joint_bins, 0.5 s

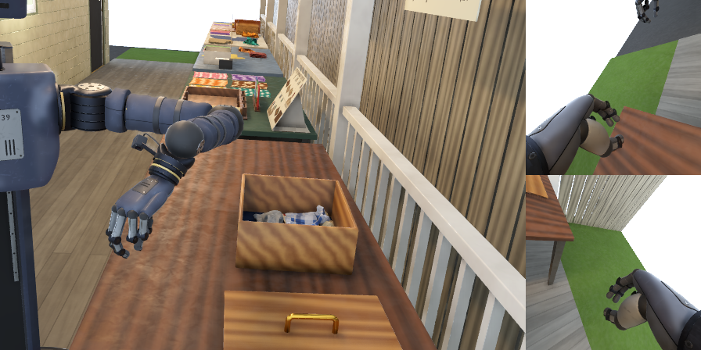R joints 119 84 -110 141 72 -68 49, 403 -268 213, 0 0 -100, 98 21 0, 16, tips 15 31 124, 23 62 126, 6 62 125, -10 40 66, -21 39 60. L joints 85 62 -79 103 106 -59 -25, 530 204 213, 4 -8 -100, -46 88 -9, 23, tips 15 -28 124, 24 -66 125, 6 -65 125, -10 -40 66, -22 -39 60. Torso joints 647. Base. Camera 1423 -18 686, -83 45 -33, 45 89 8

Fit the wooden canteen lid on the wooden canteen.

128 129 128 128 128 128 128 42 128 128 128 128 128 128 128 128 128 128 128 128 128 128 128 128 128 128 128 128 128 128 62 128 128 128 128 128 128 128 128 128 128 128 128 128 128 128 128 181 136 190
